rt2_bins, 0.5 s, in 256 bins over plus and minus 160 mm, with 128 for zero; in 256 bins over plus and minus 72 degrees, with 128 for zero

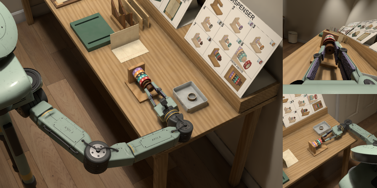R 699 -139 74, 4 100 0, 96 -4 29, 25. Base. Camera -11 -1215 1571, 34 55 -76, 85 -53 -1

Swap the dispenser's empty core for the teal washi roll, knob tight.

0 128 134 128 128 128 128 222 128 128 128
